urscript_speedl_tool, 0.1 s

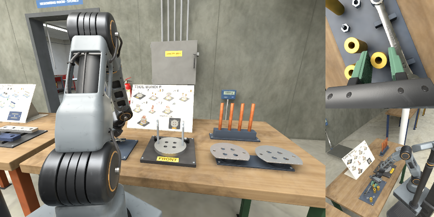R -283 335 659, -57 78 24, 39 1 92, 33. Base. Camera 392, 0 28 96, 100 1 0

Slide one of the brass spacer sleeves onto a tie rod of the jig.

speedl(in_tool([0.000, 0.000, 0.000, 0.00, 0.00, 0.00]), a=5)
rq_move(166)
set_base([0.000, 0.000, 0.00])
